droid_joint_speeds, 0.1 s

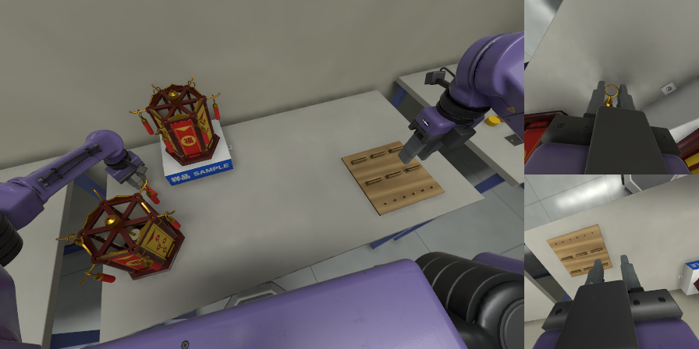R joints 118 103 85 128 -23 -145 -95, 330 -420 322, 0 0 -100, 0 100 0, 33. L joints 80 37 73 57 -62 -79 84, 612 318 32, 0 0 -100, 66 -75 0, 26. Torso joints 807. Base. Head -14 57. Camera 118 -17 709, 52 -13 -84, -24 -97 0

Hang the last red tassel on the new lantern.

[0.00, 0.00, 0.00, 0.00, 0.00, 0.00, 0.00, 0.65, 0.25, 0.27, 0.03, 0.42, 0.06, -0.26, -0.78, 1.00, 0.000, 0.000, 0.000, 0.00, 0.00, 0.00]
